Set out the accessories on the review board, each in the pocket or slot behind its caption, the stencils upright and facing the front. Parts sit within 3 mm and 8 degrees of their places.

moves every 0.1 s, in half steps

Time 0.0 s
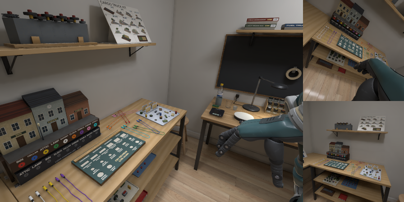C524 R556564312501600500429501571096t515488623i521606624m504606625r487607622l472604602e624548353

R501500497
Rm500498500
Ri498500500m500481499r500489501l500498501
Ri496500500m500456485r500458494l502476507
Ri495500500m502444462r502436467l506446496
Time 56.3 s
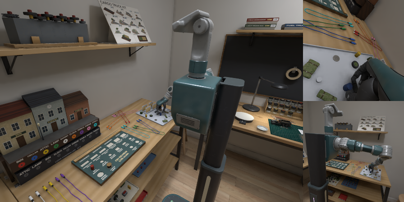C524 R526659552500600501403500477014t515527624i515567626m506544574r490540566l479539559e607565524

R501518497
R501508497
hold
hold
Rt500502500i500497500
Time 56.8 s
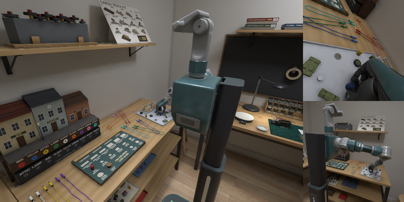C524 R526662552500600501403500477014t515527624i515567626m506544574r490540566l479539559e606566524

Rt500504500i500494500
hold
Rt500504501i500494500
Rt500503500i501494500
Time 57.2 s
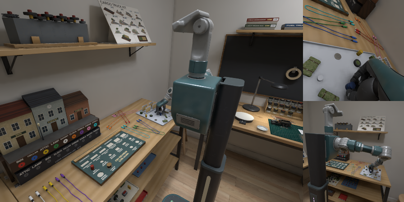C524 R526662552500600501403500477007t515531625i515561626m506544574r490540566l479539559e606566524

Rt500504500i501494500
Rt500502499i500497499
Rt501507498i501493497m500500498r500500499l500501499
Rt501509497i501492497m500500497r500500497l501500497
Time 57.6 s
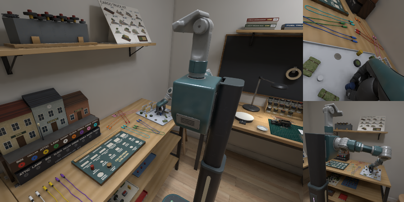C524 R526662552500600501403500477005t515531624i516559625m506544573r490540565l479539559e606566524

Rt501510497
Rt501509498m500500497r500500497l501500497
Ri501492497m500500497r500500497l500500497
Ri501491497
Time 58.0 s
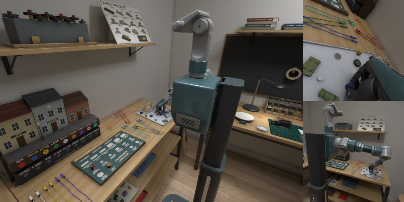C524 R526662552500600501403500477005t515532624i516559625m506544570r490540561l479539555e606566524

Rm500500497r500500497l500500498
R501494497
R501486497i501492498m500500497r500501497l500501498
R501478497
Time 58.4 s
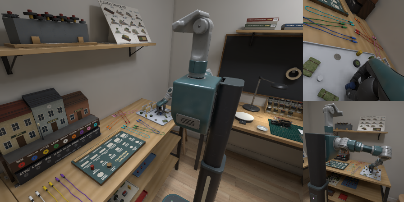C524 R526661552500600501403500477005t515532624i516559626m506544567r490541558l479540553e606566524

R499470496m500500497
R499470496
R499476498m500501498r499501499l500501499
R501486497
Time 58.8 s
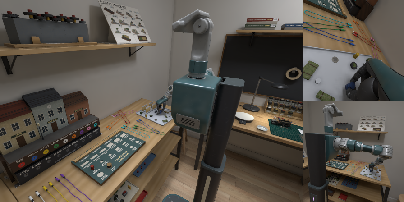C524 R526656552500600501403500477005t515532624i516559626m506545564r490541557l478541552e608564524

hold
hold
hold
R499488496
R497480491
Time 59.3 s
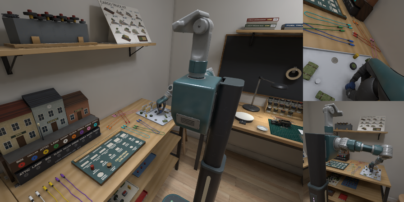C524 R526654552500600501403500477005t515532624i516559626m506545564r490542557l478541551e609563524

R483476470
R469480445498502501500
R452486422498504501500
R445492408500506500500
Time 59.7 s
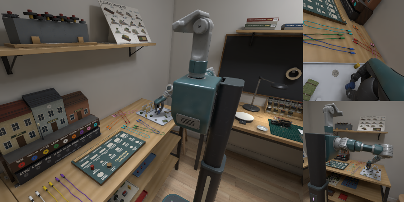C524 R519651541500600500402500479005t515532624i516559626m506545564r490542557l478541551e609562523

R437496400e477506513
R437498398500504500500
R437496400500506500500
R440500396500506500500
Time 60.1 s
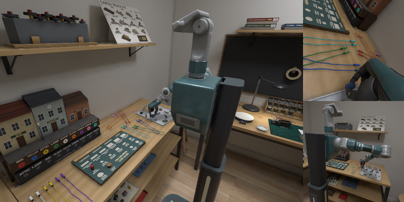C524 R506651522500600501402501482005t515532624i516559626m506545564r490542557l478541551e604564526

R438496397500506500500
R438496397500506500500
R438498397500506500500
R439498399501506502500
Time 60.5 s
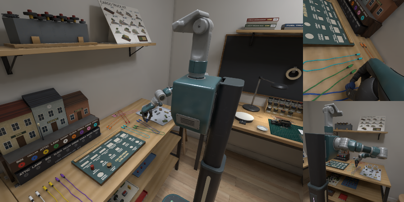C524 R493650502500600501401500486005t515532624i516559626m506545564r490542557l478541551e593571528

R437498400501506502500
R437496400500506500500
R438498397500506500500
R439498399500506500500
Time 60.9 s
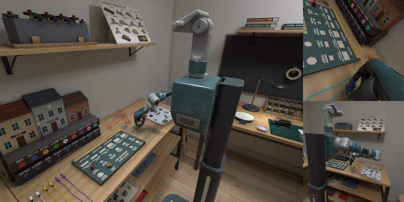C524 R480650482500600501401500490005t515532624i516559626m506545564r490542557l478541551e576582528

R439498399500506500500e400552477
R439496399500506500500e395546470
R439496399501506502500e396546462
R439498399e397544453
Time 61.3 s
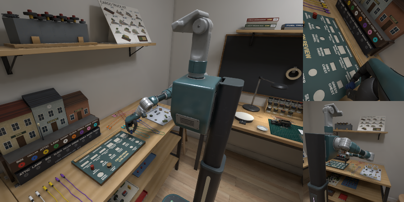C524 R468649462500600500400500494005t515532624i516559626m506545564r490542557l478541551e555592523

R439498399500504500500
R439498399500506500500
R438498397500506500500
R438498397500506500500e406524424
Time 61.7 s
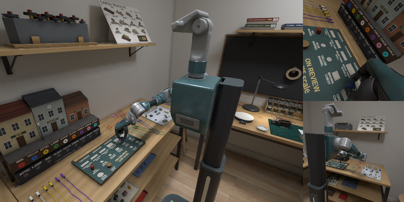C524 R455649442500600500400500498005t515532624i516559626m506545564r490542557l478541551e535601510

R439498399e409514421
R440498401503504501500
R441498403503506501500
R443496404501506502500
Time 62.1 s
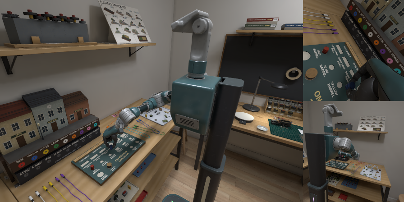C524 R443649422501600500400501502005t515532624i516559626m506545564r490542557l478541551e518604493

R448498412e444500416
R456502427500504500500e454496427
R469514450e472500446
R484526468e489508466
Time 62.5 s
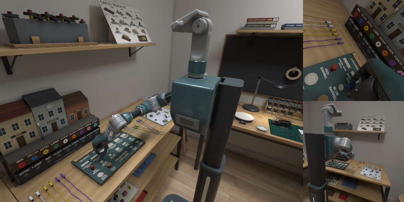C524 R435650409501600500400501504005t515532624i516559626m506545564r490542557l478541551e508604478

R495528487
R500520496
hold
R500502500
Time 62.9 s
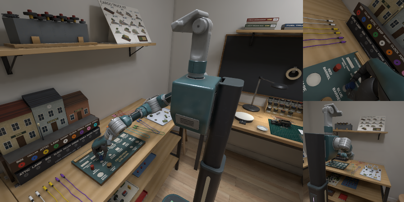C524 R434654408501600500400501504005t515532624i516559626m506545564r490542557l478541551e508605476

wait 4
R502500499
R504502500
hold
hold
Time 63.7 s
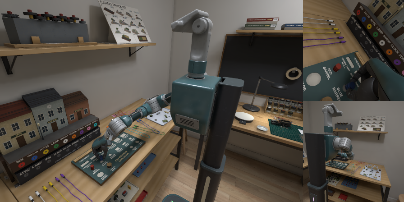C524 R434654408501600500400501504005t515532624i516559626m506545564r490542557l478541551e508605476

hold
R499504498
R499508498
R501510497
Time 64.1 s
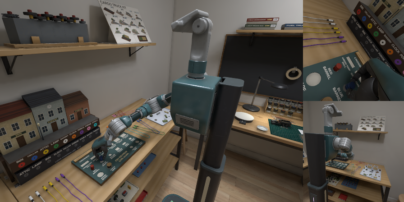C524 R434655408501600500400501504005t515532624i516559626m506545564r490542557l478541551e508606476

R501510497
R502508499
R502506499
R502506499
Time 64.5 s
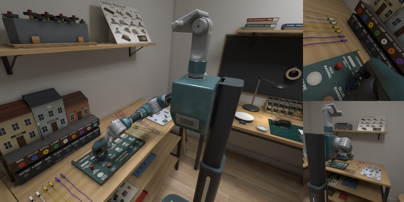C524 R434657408501600500400501504005t515532624i516559626m506545564r490542557l478541551e509606475

R501506497
R501506497
hold
R500502500
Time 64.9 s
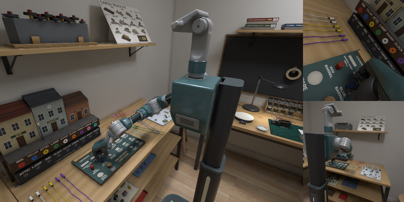C524 R434658408501600500400501504005t515532624i516559626m506545564r490542557l478541551e509607475

hold
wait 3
Rt500504499i501495499
Rt500501500i500499500
Rt500499500i500501500
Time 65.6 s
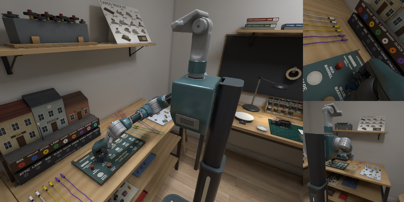C524 R434658408501600500400501504006t515532625i516560626m506545564r490542557l478541551e509607475

Rt500498500i500502500
R502500499t500498500
Rt500497500i499503500
Rt500497500i499504500m500500501
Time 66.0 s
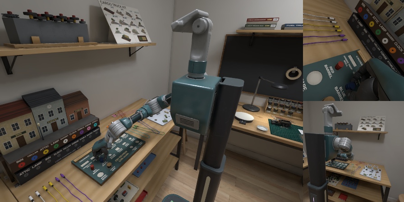C524 R434658408501600500400501504010t515529625i516562626m506545564r490542557l478541551e509607475

Rt500499500i499504500m500499505r500500503l500499504
Rm500500504r500499504l500499503
Ri500501499m500499506r501497505l501499506
Rm500500504r500499505l501499504
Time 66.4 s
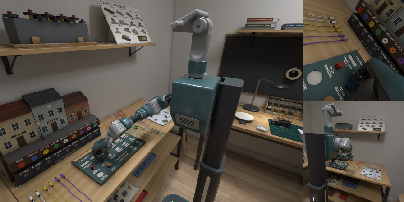C524 R434658408501600500400501504012t515528625i515566626m506545568r490541560l478540555e509607475

Rm500500502r500500504l501499504
Rm500500502r500501503l500500502
Rm500500502r500500502l500500502
Rr500500502
Rm500500502
